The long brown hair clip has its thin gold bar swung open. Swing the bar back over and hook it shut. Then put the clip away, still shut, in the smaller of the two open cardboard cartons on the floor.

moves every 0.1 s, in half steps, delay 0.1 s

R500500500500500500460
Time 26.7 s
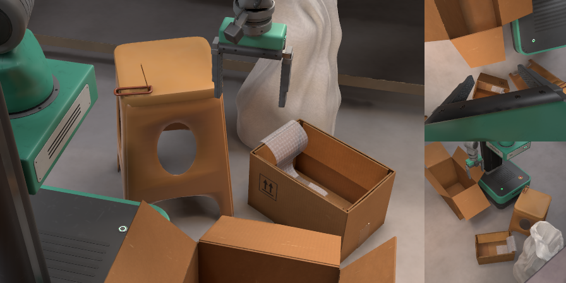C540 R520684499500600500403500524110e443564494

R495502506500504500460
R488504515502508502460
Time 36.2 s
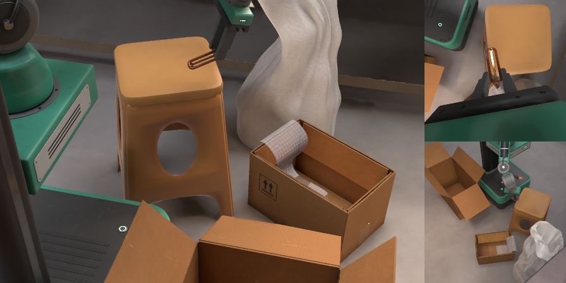C540 R512713584476596511465480591029e470597529

R623550514514482469500
R621560514512482467500
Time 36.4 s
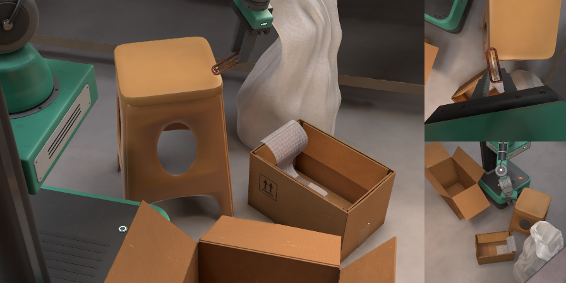C540 R525717585485598515456480588029e473604529

R613570515510484467500
R605578514510484467500
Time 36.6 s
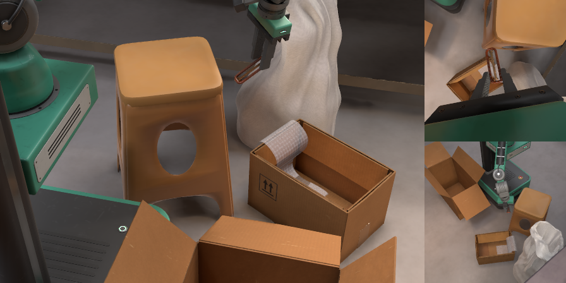C540 R537723586494598518449482584029e476611529

R597590513508482467500
R589596510506482464500
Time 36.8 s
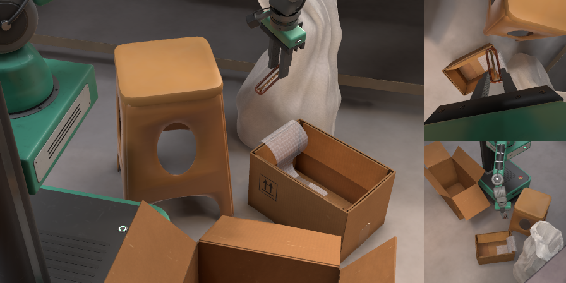C540 R548731588504598521442485580029e479621530

R578608509502484466500
R566610507502486466500
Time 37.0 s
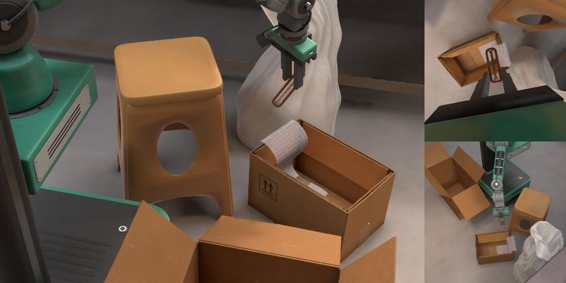C540 R557741589514596523435491576029e480633531

R545602507501490474500
R532586506500494482500
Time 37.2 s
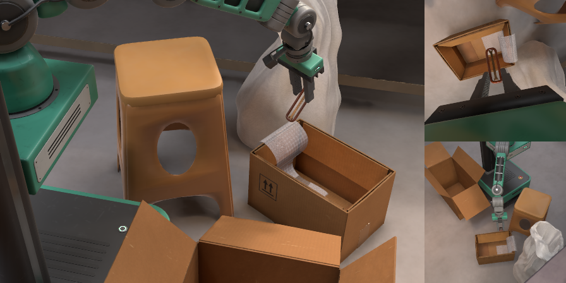C540 R563753589522595524431498572029e479644531

R518564504499496490500
R508542501501498494500
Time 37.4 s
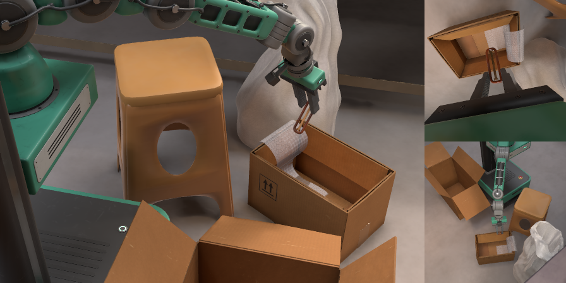C540 R566761590526594523430502571029e478655530

R504520502
hold
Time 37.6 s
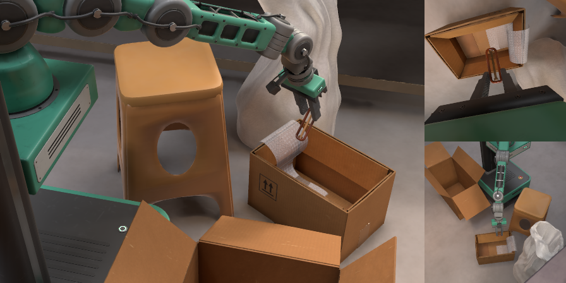C540 R567764590528593524429503571029e477659530

hold
hold
